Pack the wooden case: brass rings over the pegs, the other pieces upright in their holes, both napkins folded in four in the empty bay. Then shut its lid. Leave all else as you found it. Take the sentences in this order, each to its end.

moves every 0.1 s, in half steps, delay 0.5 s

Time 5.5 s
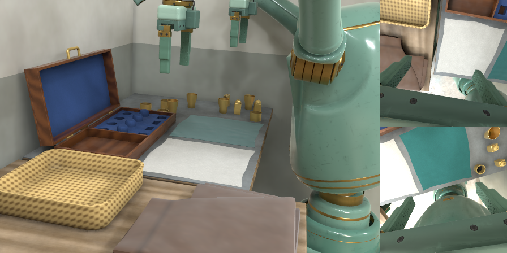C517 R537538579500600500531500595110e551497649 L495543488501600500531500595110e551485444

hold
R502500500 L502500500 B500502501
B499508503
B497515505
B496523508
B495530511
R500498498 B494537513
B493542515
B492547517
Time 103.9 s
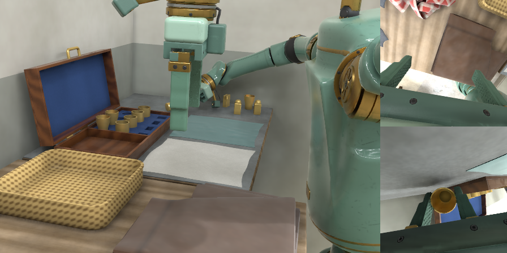C517 R489598619427549451556500417038e590543618 L502543394501600500514500599110e565485361

R498466493524480495500
R496472489524480495500
R493478490524480495500
R493482490522480497500
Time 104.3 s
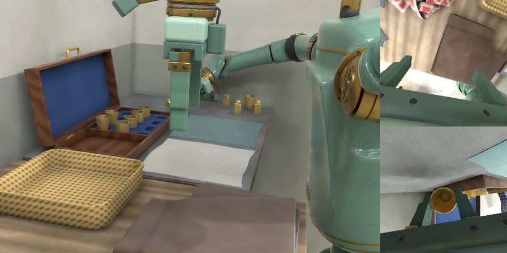C517 R489592619433555451563509423038e590541618 L502543394501600500514500599110e565485361

R491488488522480497500
R491490485524480498500
R489490484525480497500
R489490484524480495500
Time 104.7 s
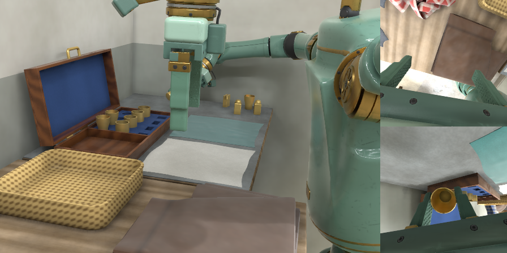C517 R489586617442566452574519435038e588540618 L502543394501600500514500599110e565485361

R488490483524480495500
R488490483524478495500
R488490486522478497500
R488490486522480497500
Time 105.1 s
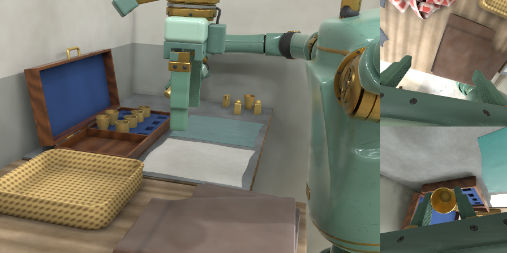C517 R487584615449575457582527451038e584540617 L502543394501600500514500599110e565485361

R488490486524482498500
R489490484525480497500
R488490486524480495500
R488490486524480495500
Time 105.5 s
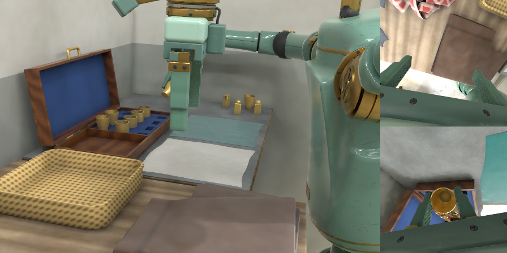C517 R484582611458583464590532469038e578540617 L502543394501600500514500599110e565485361

R488490486522480497500
R488490486522480497500
R485490486524480495500
R485492486525480497500
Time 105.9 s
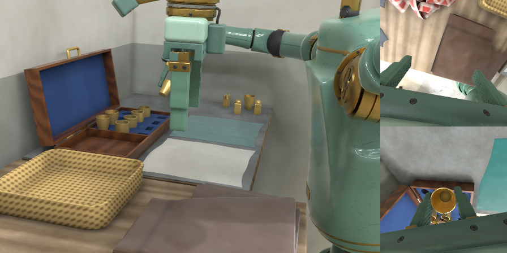C517 R482580609464590473593533488038e572539615 L502543394501600500514500599110e565485361

R485492486525480497500
R485492486522480497500
R481492483522480497500
R475492476524480495500
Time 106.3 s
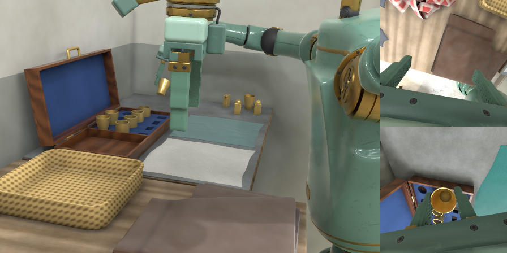C517 R479578606470594484595531507038e567537614 L502543394501600500514500599110e565485361

R468492470525480497500
R460494464525480497500
R456496462524480498500
R455498460522480497500
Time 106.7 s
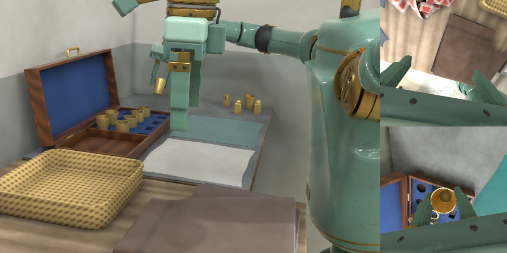C517 R476577603474596496593527525038e561535611 L502543394501600500514500599110e565485361

R454498462522480497500
R452498461525480497500
R452498461525480497500
R455502460522482497500
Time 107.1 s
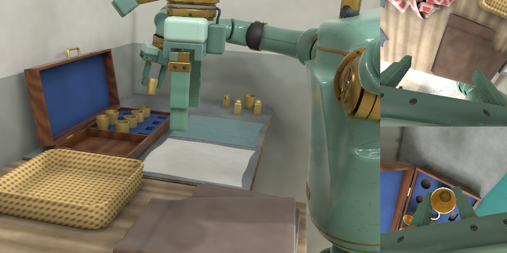C517 R468576597476597510589518543038e551533606 L502543394501600500514500599110e565485361

R456516462516486499500
R461530462510492500500
R474542472
R486546482
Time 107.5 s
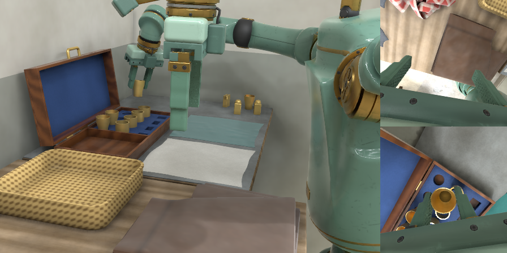C517 R458576589476594523582507557038e539530597 L502543394501600500514500599110e565485361

R496540492
R501530498
R503516500
hold
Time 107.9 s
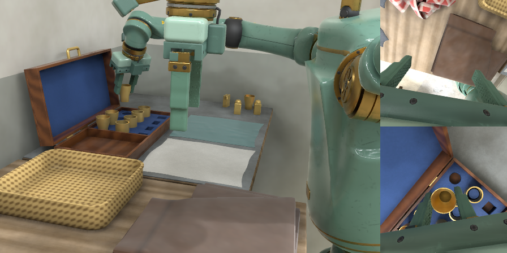C517 R449580581475592530577499564038e531532588 L502543394501600500514500599110e565485361

R500498500
hold
hold
R500502500
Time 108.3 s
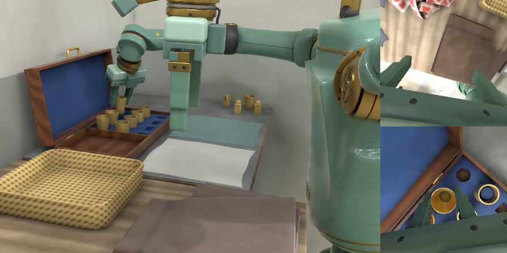C517 R448588579475592530577499564038e530536587 L502543394501600500514500599110e565485361

R500506500
R500508500
R501508498
R501508498
R501508498
R500508500
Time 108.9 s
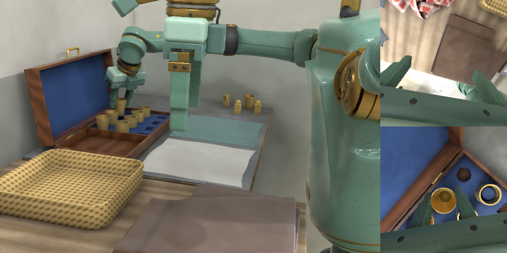C517 R448589579475592530577500564038e530536587 L502543394501600500514500599110e565485361

R502508501
R502508501
R503508500
R501508498
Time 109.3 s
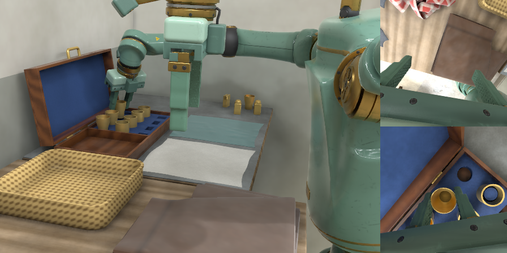C517 R448591579475592530577500564038e530537587 L502543394501600500514500599110e565485361

R500508500
hold
hold
hold
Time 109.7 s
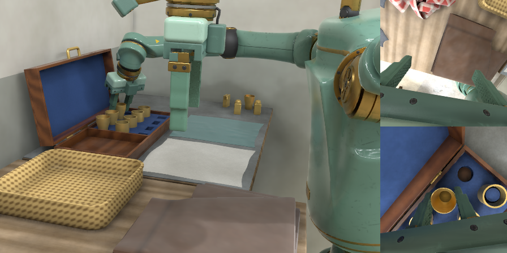C517 R448593580475592530577500564038e530538587 L502543394501600500514500599110e565485361

R503498500500500500509
hold
hold
hold
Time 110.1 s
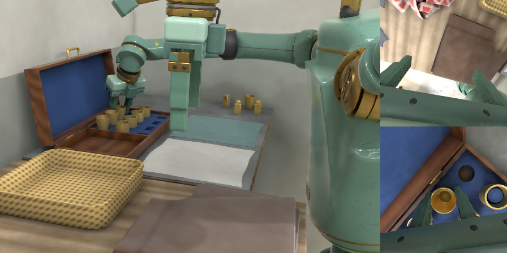C517 R448594579475592530577500564038e530539587 L502543394501600500514500599110e565485361

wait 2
R503482500
R504462498
R510436497
R520426503
R543440520497508500500
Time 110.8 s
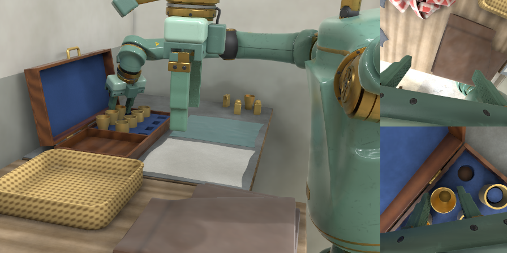C517 R448594579475592530577500564047e530539587 L502543394501600500514500599110e565485361

R565464537497516500500
R579484551497520498500
R584492555497520498503
R586496556497520498500
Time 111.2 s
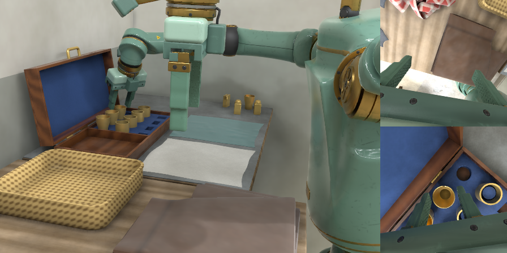C517 R449585579475592530577500564047e532533589 L502543394501600500514500599110e565485361

R585496553497522498500
R585496553497522498500
R585498553497522498500
R584498555498522499500
